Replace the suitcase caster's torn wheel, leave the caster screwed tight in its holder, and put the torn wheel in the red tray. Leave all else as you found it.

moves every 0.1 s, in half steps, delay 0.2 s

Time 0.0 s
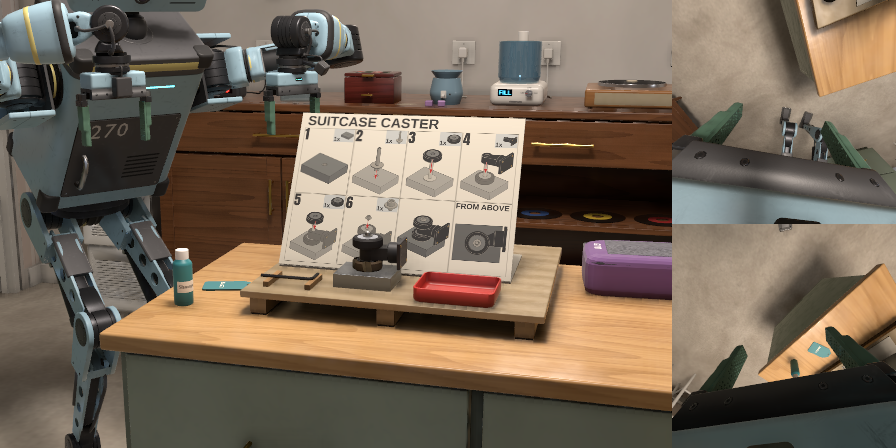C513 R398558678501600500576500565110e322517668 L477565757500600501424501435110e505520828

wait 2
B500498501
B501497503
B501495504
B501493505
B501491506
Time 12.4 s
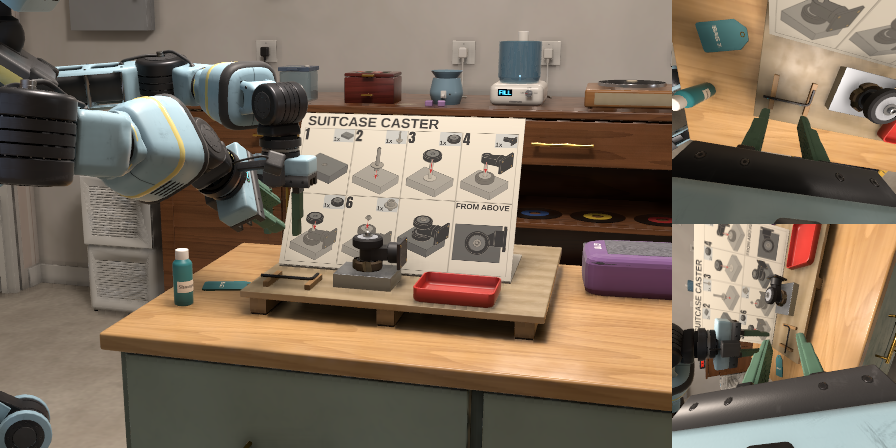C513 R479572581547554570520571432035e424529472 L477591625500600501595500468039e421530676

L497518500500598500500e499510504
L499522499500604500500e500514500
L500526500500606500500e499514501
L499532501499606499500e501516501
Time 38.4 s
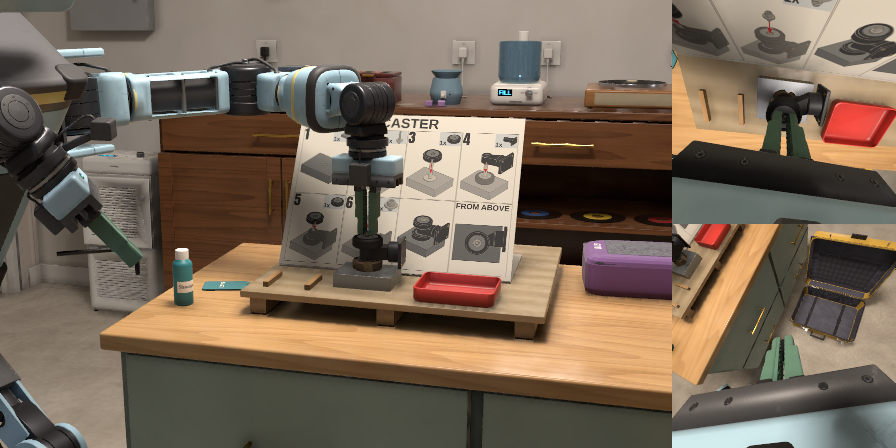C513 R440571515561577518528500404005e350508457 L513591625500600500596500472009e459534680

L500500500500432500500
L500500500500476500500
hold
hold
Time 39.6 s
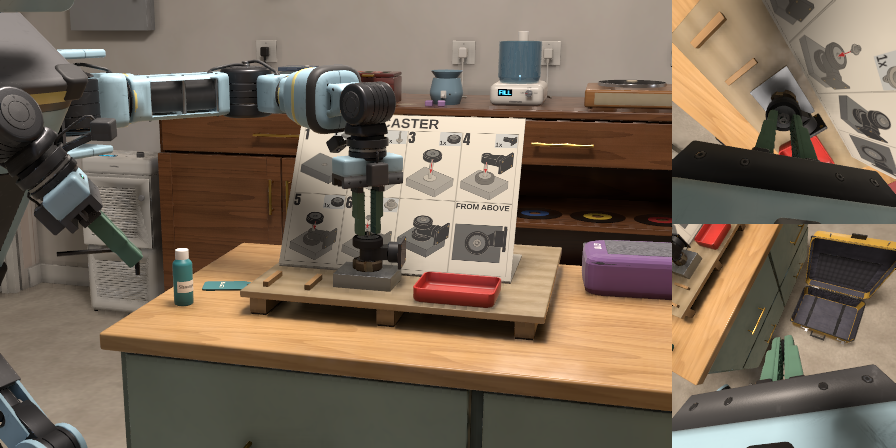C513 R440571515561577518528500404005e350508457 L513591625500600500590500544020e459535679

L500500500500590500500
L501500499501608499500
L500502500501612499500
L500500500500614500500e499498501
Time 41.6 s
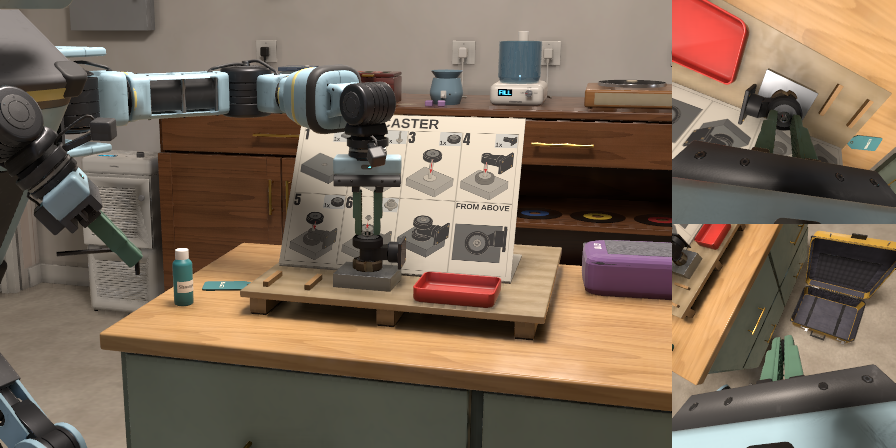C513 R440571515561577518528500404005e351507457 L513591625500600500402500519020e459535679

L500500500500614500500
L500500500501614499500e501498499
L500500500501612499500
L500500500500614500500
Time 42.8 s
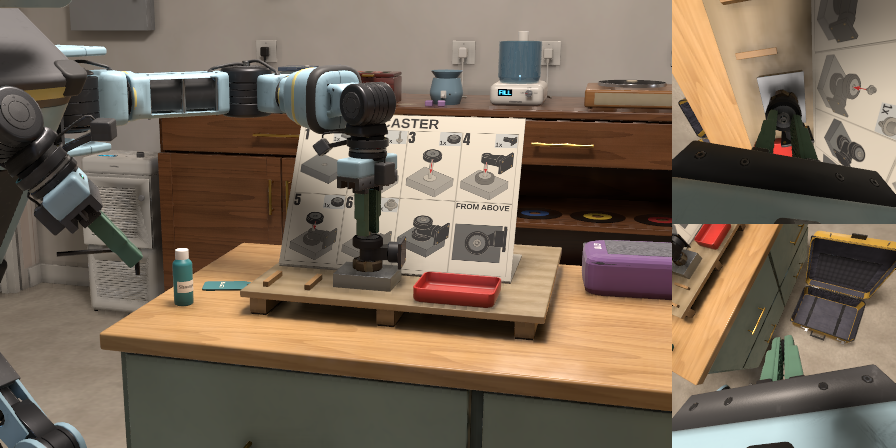C513 R440572515561577518528500404005e351507457 L513591625500600500560500580020e459535679

hold
hold
L501500501500494500500
L501500501500454500500
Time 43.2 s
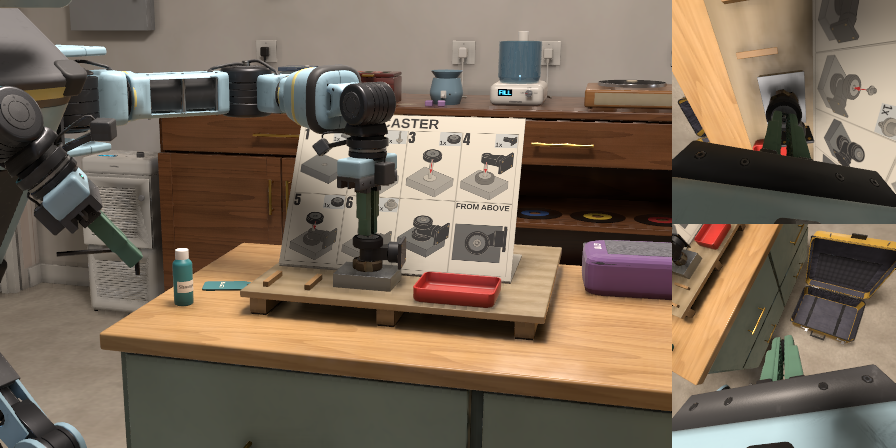C513 R440571515561577518528500404005e351507457 L513591625500600500560500580009e459535679

L500500500500412500500
L500500500500394500500
L500500500500390500500
L500500500500390500500e499496501
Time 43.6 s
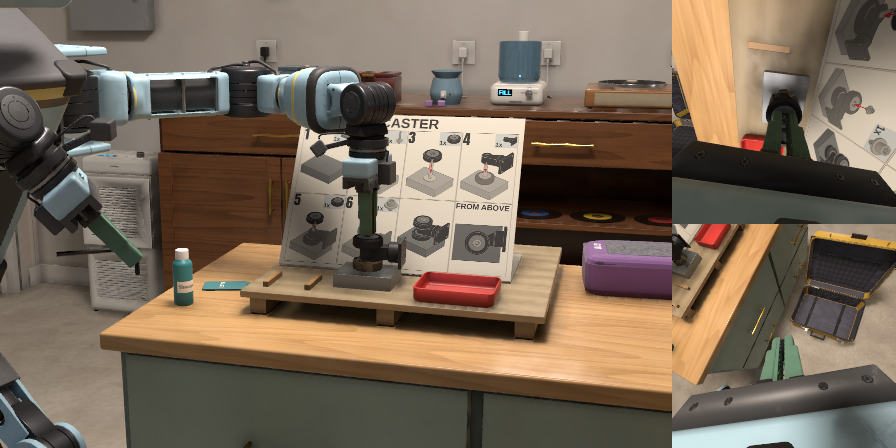C513 R440571515561577518528500404005e351507457 L513591625500600500530500595009e459535679

L500500500500390500500
L501500501499390501500
L501500501499390501500
L500500500500390500500e500498500
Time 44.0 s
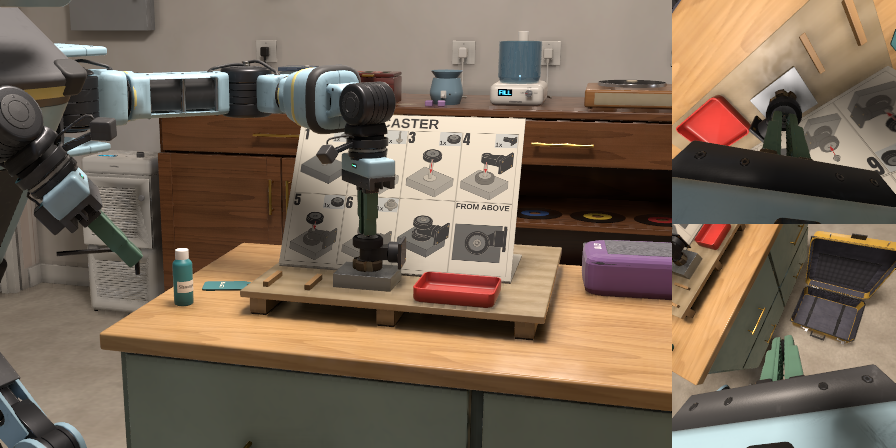C513 R440571515562577518528500404005e351507457 L513591625500600500450500587009e459535679

L500500500500390500500
L500500500500390500500
L501500501500390500500e499498501
L501500501500390500500
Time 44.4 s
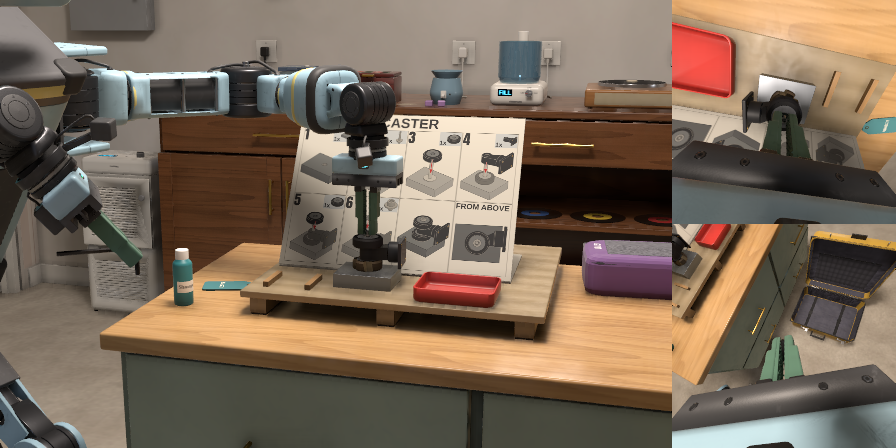C513 R440571515561577518528500404005e351507457 L513591625500600500402500522009e459536679

L501500501500388500500
L500500500500388500500
L500500500500390500500e500496500
L500500500500390500500
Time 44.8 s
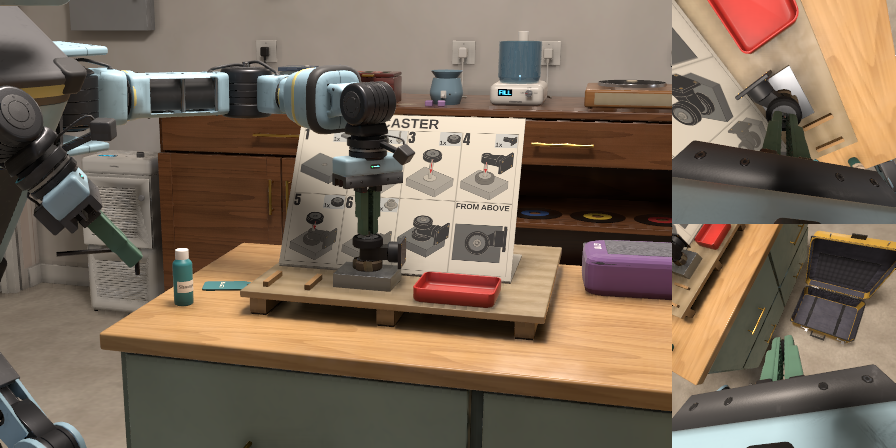C513 R440572515561577518528500404005e351507457 L513591625500600500425500434009e459536679

L501500501500390500500
L501500501500390500500
L500500500500390500500e499494504
L500500500500388500500
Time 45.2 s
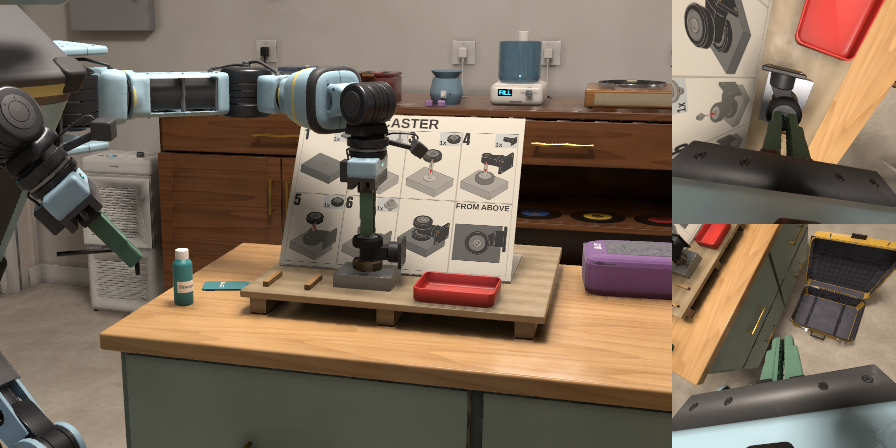C513 R440571515561577518528500404005e351507457 L513591625500600500487500401009e459536679

L499500501500390500500
L500500500500390500500
L500500500500390500500
L500500500500390500500e497494503
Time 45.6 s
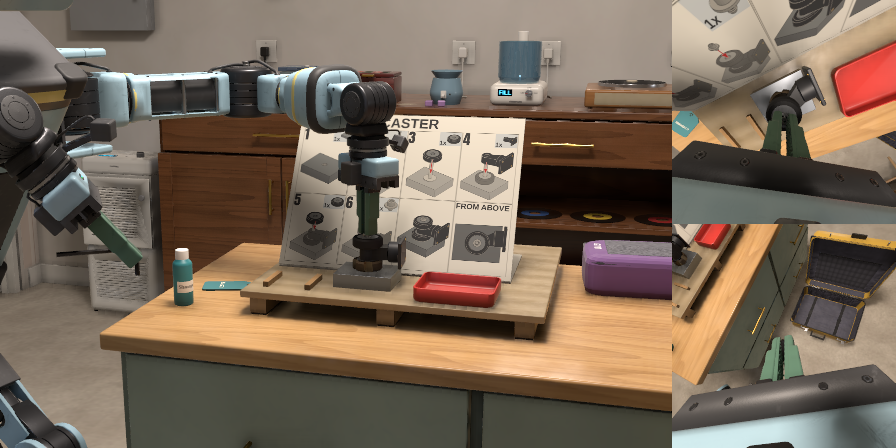C513 R440571515561577518528500404005e350507457 L513591625500600500572500431009e459536679

L501500501499390499500
L501500501500390500500
L500500500500396500500
L500500500500436500500
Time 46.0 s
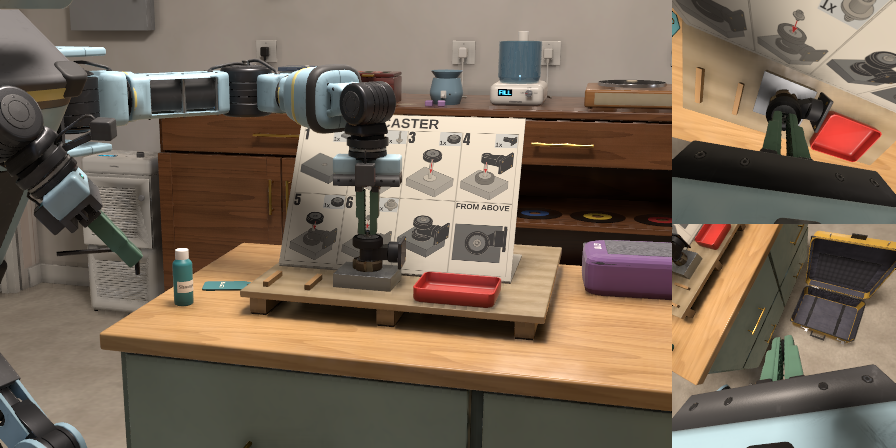C513 R440571515561577518528500404005e351507457 L513591625500600500600500506009e459535679

L501500501500478500500
hold
hold
L500500500499500499512
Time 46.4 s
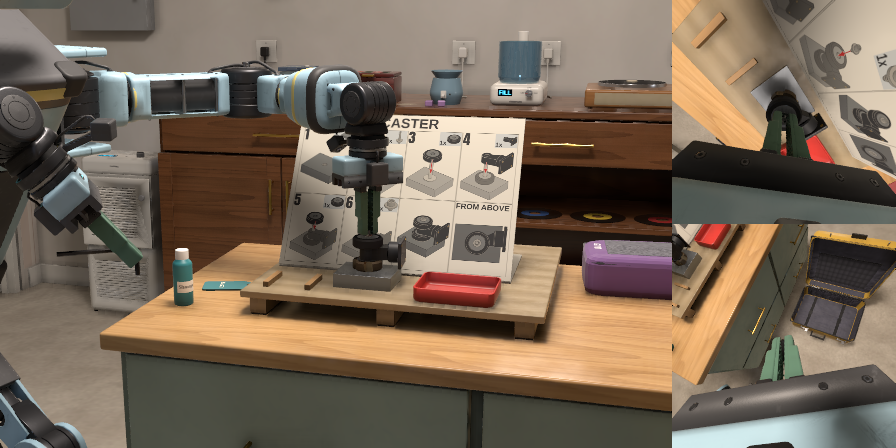C513 R440572515561577518528500404005e351507457 L513591625500600500590500544009e459536679

hold
hold
L500500500
L500500500501526499500
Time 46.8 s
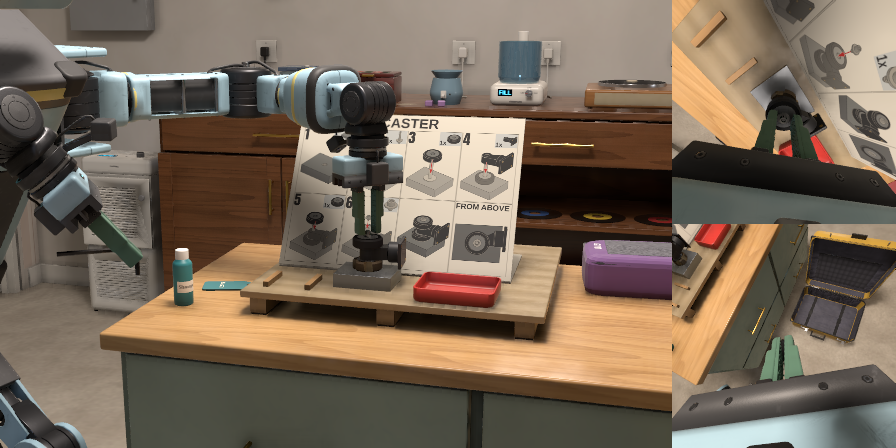C513 R440571515561577518528500404005e351507457 L513591625500600499590500544021e459536680

L500500500501574499500
L500500500501608499500e500496500
L500500500500618500500
L500500500500618500500
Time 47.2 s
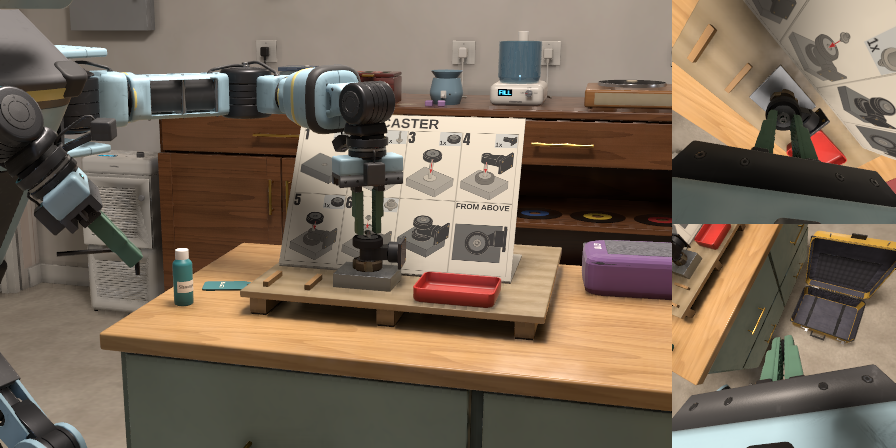C513 R440571515561577518528500404005e351507457 L513591625501600500598499520021e459536680

L500502500501618499500
L500500500501618499500e501496499
L500498500501616499500
L500498500501616499500
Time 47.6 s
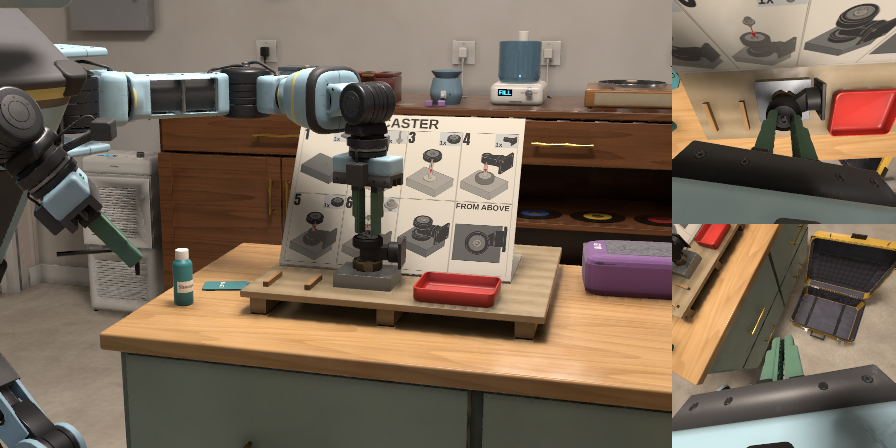C513 R440572515561577518528500404005e351507457 L513591625500600500570500429021e459535680

L499502501500616500500
L500502500501616501500e500494500
L500500500501618499500
L500498500501620499500
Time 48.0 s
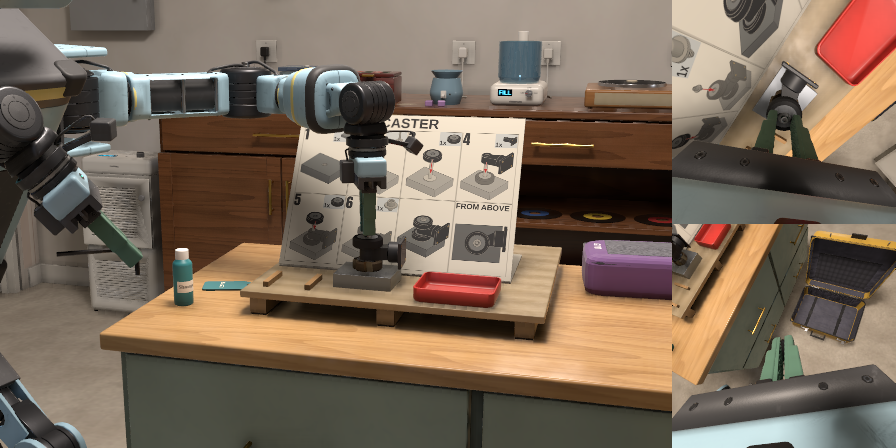C513 R440571515561577518528500404005e351507457 L513591625500600500501500400021e459536680

L499500501501618499500
L500500500500618500500
L500500500500618500500e500496500
L501500499501620499500
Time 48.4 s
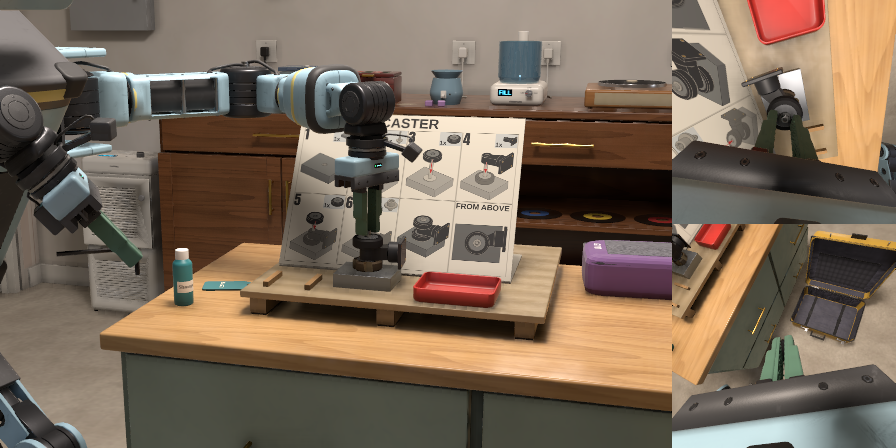C513 R440571515561577518528500404005e350507457 L513591625501600500423500436021e459536680

L501500499501618499500
L500502500501618499500
L500500500500618500500e499494501
L500498500500618500500
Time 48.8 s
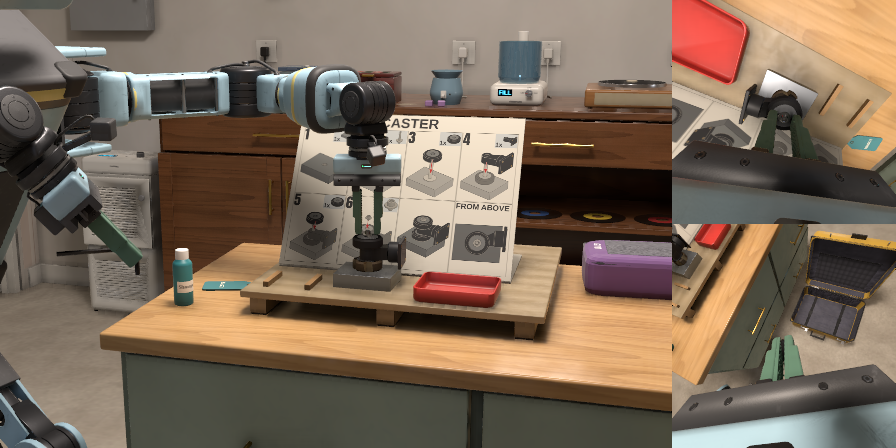C513 R440571515561577518528500404005e351507457 L513591625500600500405500530021e459536679

L500498500501618499500
L499502501501618499500
L500502500500616500500
L500500500500614500500e500496500
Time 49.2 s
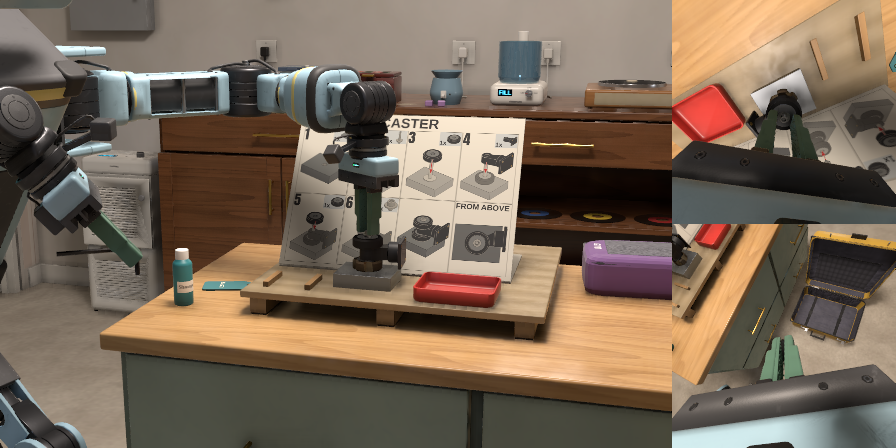C513 R440572515561577518528500404005e351507457 L513591625500600500464500593021e459535679

L500500500501614499500
L500498500500600497500
L500500500500556500500
hold
